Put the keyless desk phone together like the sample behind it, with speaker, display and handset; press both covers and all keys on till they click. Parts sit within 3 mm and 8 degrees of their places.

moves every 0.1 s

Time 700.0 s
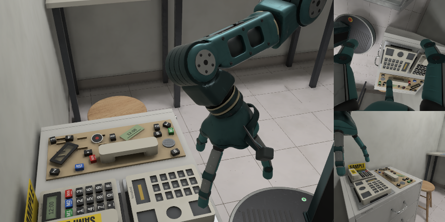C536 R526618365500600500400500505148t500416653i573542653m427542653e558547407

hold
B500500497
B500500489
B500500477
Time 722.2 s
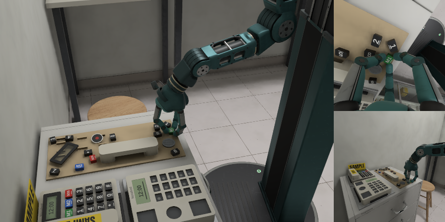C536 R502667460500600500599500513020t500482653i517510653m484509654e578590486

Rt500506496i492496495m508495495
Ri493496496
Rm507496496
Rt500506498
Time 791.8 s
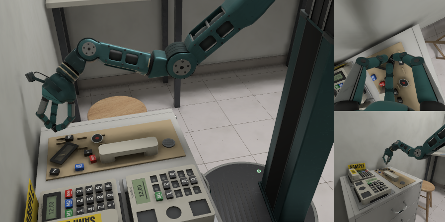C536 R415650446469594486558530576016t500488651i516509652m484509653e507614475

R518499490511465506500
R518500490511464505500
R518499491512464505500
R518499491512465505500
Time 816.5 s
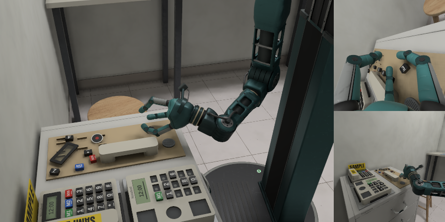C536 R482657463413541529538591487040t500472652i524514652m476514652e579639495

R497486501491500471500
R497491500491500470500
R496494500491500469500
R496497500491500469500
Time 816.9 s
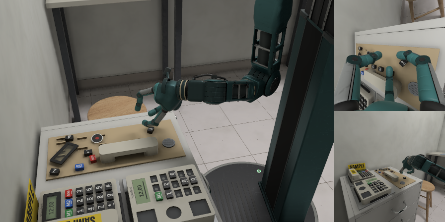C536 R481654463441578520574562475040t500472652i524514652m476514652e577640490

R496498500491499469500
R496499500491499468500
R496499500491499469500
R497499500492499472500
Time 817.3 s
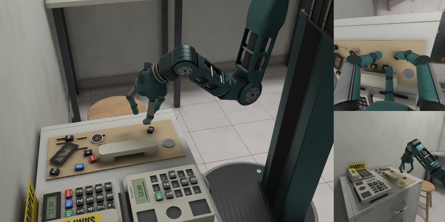C536 R480654463482598506593519469040t500472652i524514652m476514652e559640477

R498499500494499479500
R499500500496500486500
R500500500498500493500
hold
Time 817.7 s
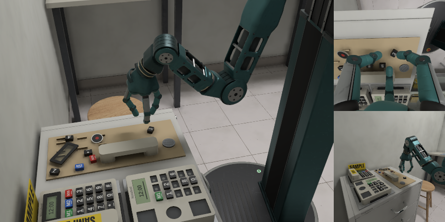C536 R480654463500600500595500470040t500472652i524514652m476514652e546637474

hold
R503500499t500502500i498499500m501499500
R507500498t500504500i496498500m503498500
R510506497t500504500
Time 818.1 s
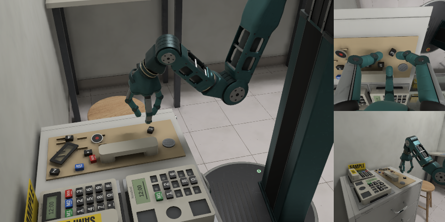C536 R482654462500600500595500470035t500474652i522513652m477513652e548637475

R510512497t500504500i496498500m503498500
R506513498t500501500i499499500m501500500
R502510499t500504499i495497498m505497498
R500506500t500501500i499499500m501499500
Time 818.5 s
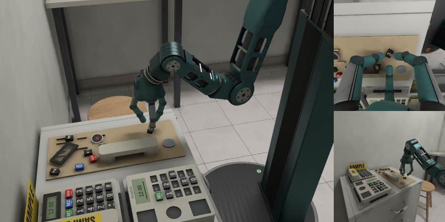C536 R485659461500600500595500470027t500478652i518511651m481511651e552638476

R500502500t500501500i498499500m501499500
Rt500504499i495497498m505497499
Rt500500501i499500500m499500500
R500501500t500499501i502501501m499501501
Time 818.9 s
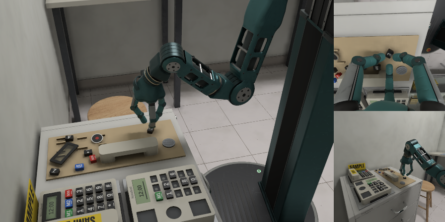C536 R485660461500600500595500470023t500480652i516509651m482510651e553638476

R501508500
R502516500
R503516500500501500500
R502512500
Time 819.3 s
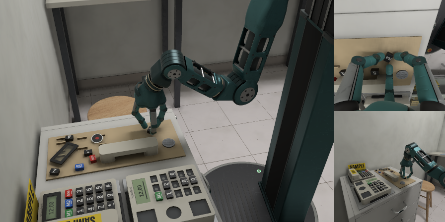C536 R485665461500600500595500469027t500478653i518511652m481511652e556639477

R500507500
hold
hold
Rt500503500i498499500m502499500
Rt500505500i496498500m504498500
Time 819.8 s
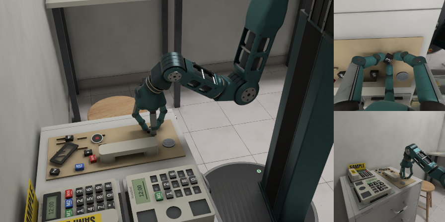C536 R485667461500600500595500469024t500480653i518510652m482511652e557639477

Rt500506500
Rt500506500i496498500m504498500
Rt500503498i497498498m503498498
Rt500505497i493496496m507496496
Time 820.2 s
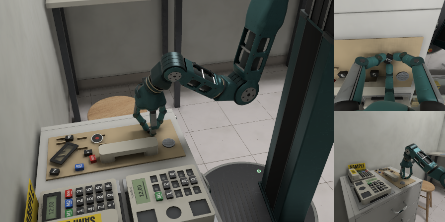C536 R485666461500600500595500469020t500483653i516509653m483510652e557639477

hold
hold
R500492500
R501482498500499500500
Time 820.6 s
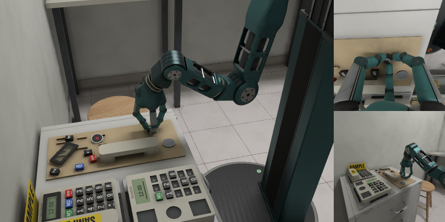C536 R485664461500600500595500469019t500483653i515509652m484509652e556639477

R503470487500496500500
R505465474500493500500
R508474459500489500500
R511488448500486499500
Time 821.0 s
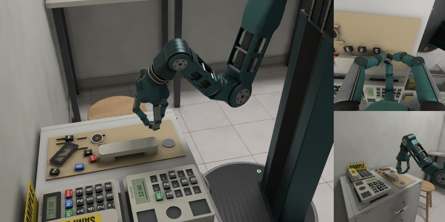C536 R488652447499600500598501482019t500483653i515509652m484509652e549637471

R512496443500485499500
R512499442499484500500
R512500442499484500500
R512501443499485500500
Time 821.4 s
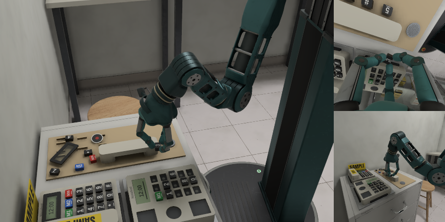C536 R493652422500600500600500506019t500483653i515509652m484509652e547635461

R511502446499486500500
R511505452499487500500
R507510470499491500500
R502514488
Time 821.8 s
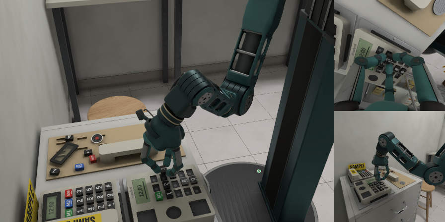C536 R496654405499600500598500521019t500483653i515509652m484509652e547632453

R500510498
hold
hold
hold
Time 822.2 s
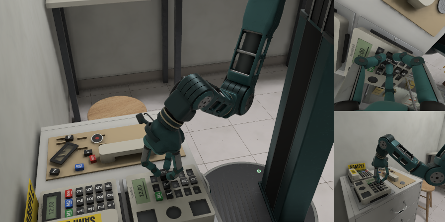C536 R496657404500600499598501522019t500483653i515509652m484509652e548633454

R500502501500500501500
R500504501501500502500
R500504500
Ri496497498m504498498
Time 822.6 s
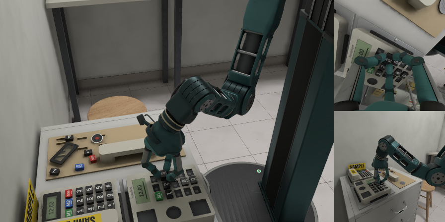C536 R496658404498600500598502522019t500483653i515509652m484509652e549633454

R500501500t500502499i498499499m501499499
Rt500499500i501500500m499500500
Rt500498500i501501500m499501500
Rt500498500i502501500m498501500
Rt500498500
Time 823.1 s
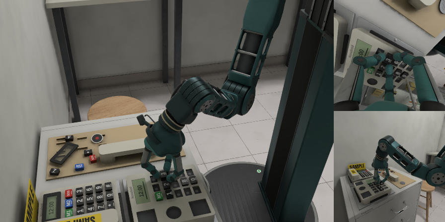C536 R496658404498600500598502522023t500481653i517510652m482510652e549633454

hold
hold
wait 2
R500496500
R500493500t500504499i498499500m501499500
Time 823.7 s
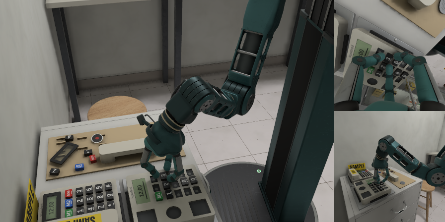C536 R496658404498600500598502522025t500479653i518510652m481511652e548633454

R499495500500500499500t500506499i496498500m503498500
R499499500500500498500t500506500
Rt500504500i496498500m503498500
Rt500504500i496498500m503498500
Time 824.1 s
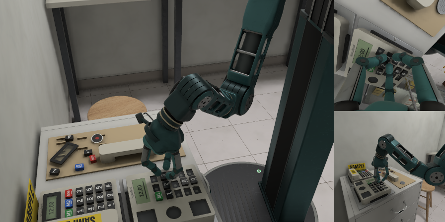C536 R496656404500600500598500521016t500486652i514508652m484509652e547632453

R500502500t500505500i496498500m503498500
R500504500t500505500i496497500m503498500
R500505500t500505500i496497500m503498500
R500505500t500505500i496497500m501499500
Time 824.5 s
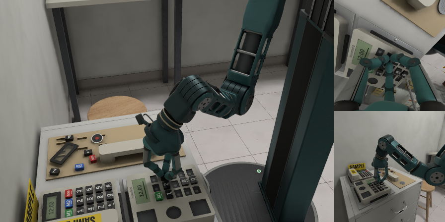C536 R496657404499600500598501521007t500491653i510506652m487507652e548633454

R501506500t500499500i496498500m499500500
R501507500500500499500t500499499i496498500
R500507500t500502499i498499500m501499499
R500507499t500506498i497498498m506497497
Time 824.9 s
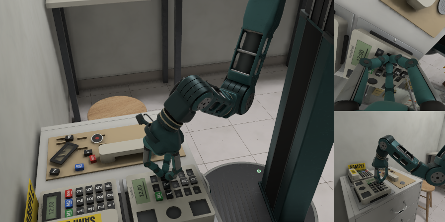C536 R496658405500600500598500521005t500490653i506504652m486508653e548633454

Rt500509497i495497497m509495496
hold
R501505499t500507497m508495496
R501498499t500499498i502501499m503498497
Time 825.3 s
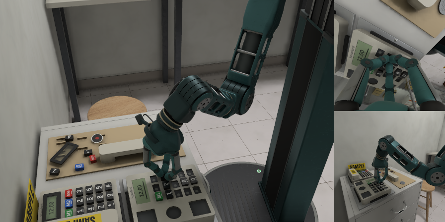C536 R496658404499600500598501521004t500492653i506503651m486508653e548633454

R499491500500501499500t500485500i514508501m493504499
R486483505498506501500t500476500i522513501m485509500
R471482511496512501500t500478501i520511502m484509502
R458489516495518501500t500488500
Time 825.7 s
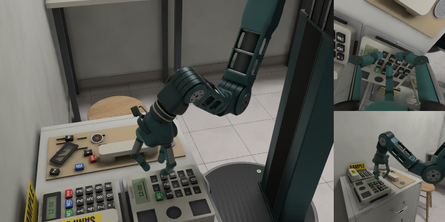C536 R490652407499600497599501512041t500470653i524514652m475515652e544631452

R450497518494521501500
R448500519493522501500i502501500
R448500519492522501500
R448500519492523500500
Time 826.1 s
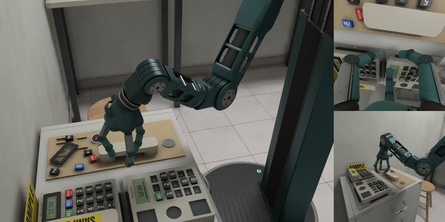C536 R467651415496599487598502479051t500466653i529517653m471517653e532627454

R448500519493522500500
R448499519493522499500
R448500519492522499500
R448500519492522498500
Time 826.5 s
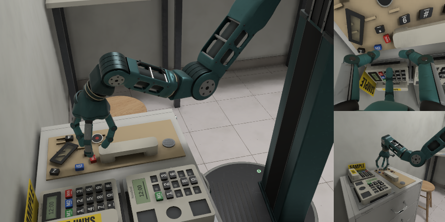C536 R444651424492597478585495448051t500466653i529517653m471517653e518619456

R449500519492521498500
R453503517492519498500
R460507514493517498500
R475511509496511498500
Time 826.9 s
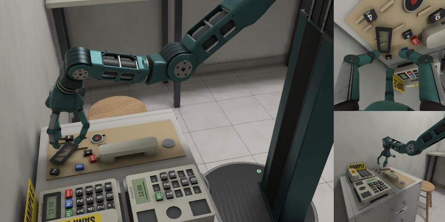C536 R423653431488594469566484426051t500466653i529517653m471517653e504605458

R491513503498504500500
R498509500
hold
hold
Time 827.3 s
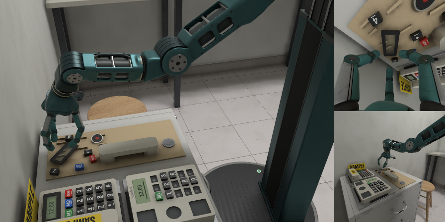C536 R421656432487594468563483424051t500466653i529517653m471517653e502602459

R501501499
hold
hold
hold
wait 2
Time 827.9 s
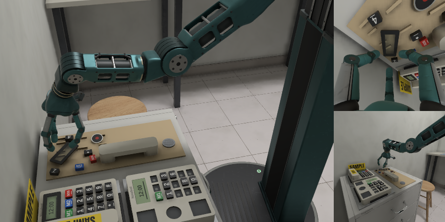C536 R421657432487594468563483424051t500466653i529517653m471517653e502603459

R501508499
R501516499
R501517500
R500513500
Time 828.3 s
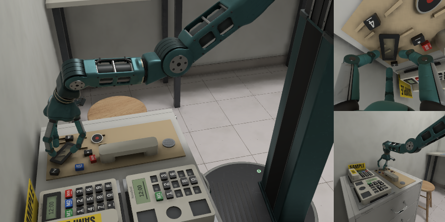C536 R421662432487594468563483424051t500466653i529517653m471517653e502603459

R500507500
hold
hold
Rt500504500i497498500m503498500
Rt500506500i495497500m505497500
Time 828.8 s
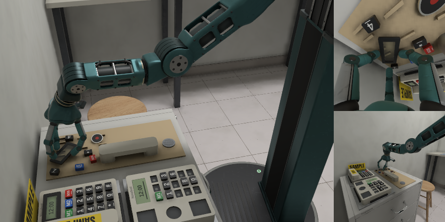C536 R421664432487594468563483424049t500467653i529517653m471516653e502603459

Rt500506500m505497500
Rt500506500i495497500m505497500
Rt500505500i495497500m505497500
Rt500504498i495497498m505497498
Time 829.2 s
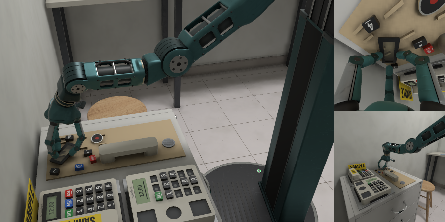C536 R421664432487594468563483424037t500474653i524514653m477513653e502603459

Rt500504498i495497498
hold
Rt500504499
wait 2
R500492500
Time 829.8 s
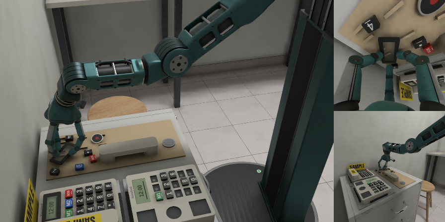C536 R421664432487594468563483424033t500474653i524514653m481511651e502603459

R502482499
R513472492501496499500
R525468484501492499500
R538478475501489500500
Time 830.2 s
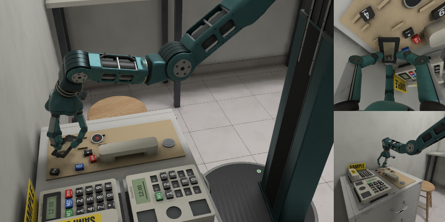C536 R427653428489594468567483428033t500474653i524514653m481511651e506607458

R547492469501487500500
R550499467500485499500
R550500467500485499500
R550501468500485499500
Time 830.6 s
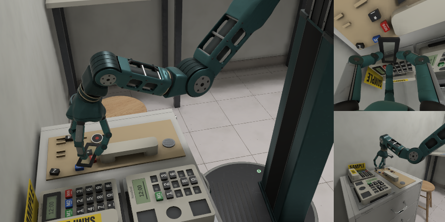C536 R448650414495594467581484443033t500474653i524514653m481511651e518617453

R551501467500485499500
R550500467499485499500
R549501467499485499500
R547502470499486499500
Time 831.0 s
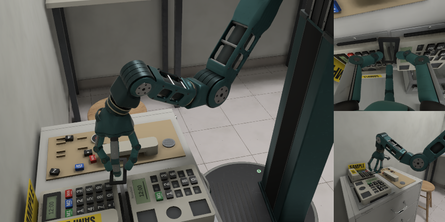C536 R470651399503594467591484463033t500474653i524514653m481511651e529623449

R542504473498488500500
R526511483499492500500
R510515493
R502511499
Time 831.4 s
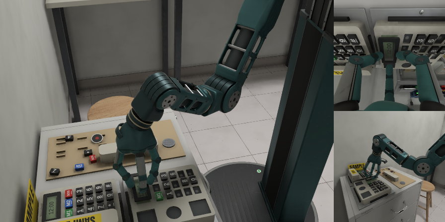C536 R482655391507594467595484475033t500474653i524514653m481511651e536626448

R500503500499500499500
hold
hold
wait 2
R499500500
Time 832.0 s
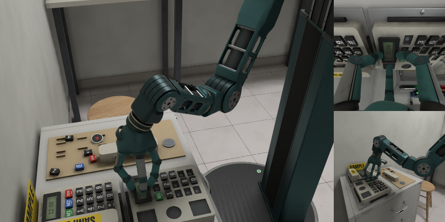C536 R482656391508594466595483475033t500474653i524514653m481511651e536626449

R499500501
hold
hold
hold
R500501500499500500500
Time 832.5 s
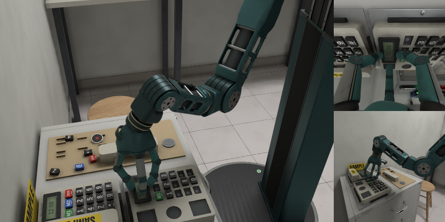C536 R482656391508594466595483475033t500474653i524514653m481511651e536626449

R500503500498500500500
R500503501
R500502501i495497498m501500500
R500501500t500502499i497498498m499501500
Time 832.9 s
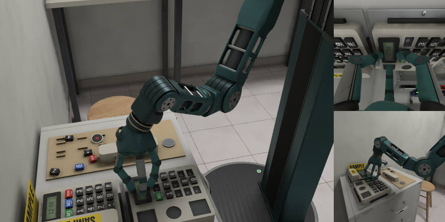C536 R482657391508593464595482475033t500474653i524514653m481511651e537627450

Rt500497499i501501499m494503501
Rt500494500i504502500m491505502
hold
hold
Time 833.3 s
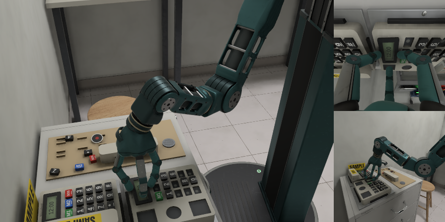C536 R482657391508593464595482475044t500469652i526515652m474515653e537627450

Rm498501500
hold
hold
R500496500
R500494500501500500500t500503500i497498500m503498500
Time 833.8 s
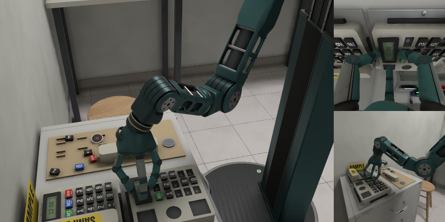C536 R482657391508593464595482475047t500468653i527516653m472516653e536627450

R500496501505500501500t500506500i495497500m505497500
R500500501510500503500
R499501501512500503500t500506500i495497500m505497500
R500502501512500503500t500505500i495497500m505497500
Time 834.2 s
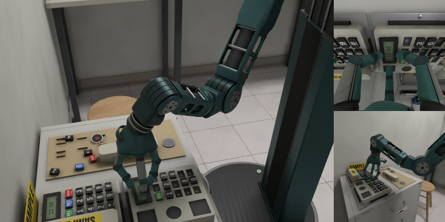C536 R482656392505597476596488473035t500475653i522513653m477513653e536625445

R500502501512500503500t500505500i495497500m505497500
R499501502512500503500t500505500i495497500m505497500
R499502502512500503500t500505500i495497500m505497500
R500502501511500503500t500505500i495497500m505497500
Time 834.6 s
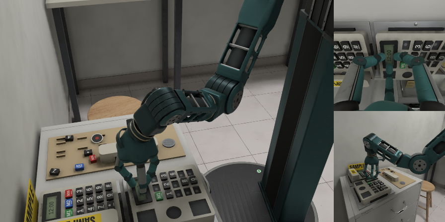C536 R481657393501600494596497472021t500481653i516509653m483510653e536621440

Rt500505500i495497500m505497500
R500500500502500501500t500505500i495497500m505497500
R500502501t500505500i495497500m505497500
R500504500t500505500i495497500m505497500
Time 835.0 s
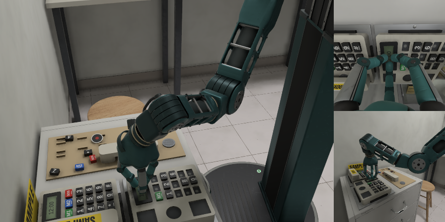C536 R481657393499600500596501472008t500488653i510506653m489506653e536620438

R500505500t500506499i494497499m505497499
R500505500t500506499i495497499m505497499
R500507500t500502499i497498498m503498498
R499509500t500504498i494497497m506497497
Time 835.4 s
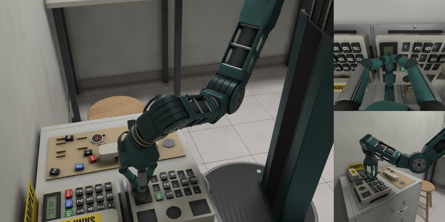C536 R481658393499600500596501472000t500492653i507504653m493504653e536620438

R499510500
R499511500500500499500i494496497
R500512500
hold
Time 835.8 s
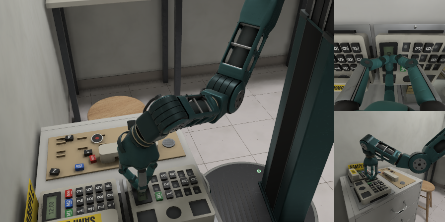C536 R481658393499600499596501472000t500492652i507504652m493504652e536620438

hold
R500513500
R500514500
R499514500
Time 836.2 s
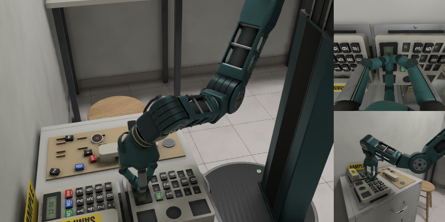C536 R481658393499600499596501472000t500492652i507504652m493504652e536621439

hold
hold
R500505500t500503499i495497498
R497496501t500500499i498499499m502499499
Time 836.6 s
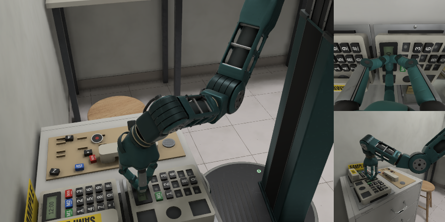C536 R481658393499600500596500472000t500492652i507504652m493504652e536621438

R487486505501499502500t500493500i506503500m494503500
R474479511500498505500t500487500i511506500m489506500
R461485517500497506500
R452494520501496507500
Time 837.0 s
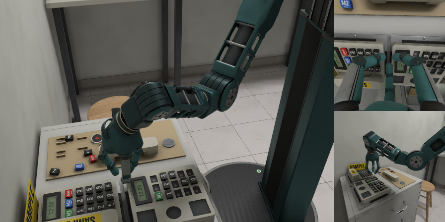C536 R471652398494600500597506475019t500481652i515509652m485509652e531619439

R448500520501496508500i503502500m497502500
R447501520501496509500
R447500521501496509500
R448499522502495509500
